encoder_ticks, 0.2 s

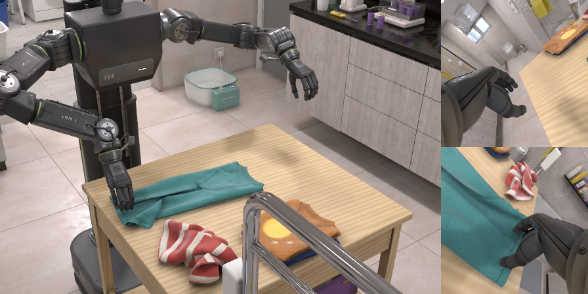R joints 93 50 -124 121 33 -61 98, 473 -188 847, -3 0 -100, 100 -7 -3, 60, tips 13 3 104, 17 75 106, 3 75 105, -11 76 102, -23 77 91. L joints -7 71 19 116 59 -59 21, 500 427 1022, 26 0 -97, -97 0 -26, 40, tips 12 -13 104, 18 -66 105, 3 -66 105, -10 -66 102, -23 -68 92. Torso joints 719. Base. Camera 1723 -670 1776, -73 47 -50, 54 84 -1
3103,2620,633,3426,2427,1356,3166,60,13,3,104,17,75,106,3,75,105,-11,76,102,-23,77,91,1964,2854,2266,3364,2723,1381,2292,40,12,-13,104,18,-66,105,3,-66,105,-10,-66,102,-23,-68,92,719,0,0,2048

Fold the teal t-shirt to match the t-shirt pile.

3129,2632,636,3438,2454,1365,3128,60,12,3,104,17,75,106,3,76,105,-11,76,102,-24,77,91,1964,2854,2266,3364,2723,1381,2292,40,12,-13,104,18,-66,105,3,-66,105,-10,-66,102,-23,-68,92,719,0,0,2048
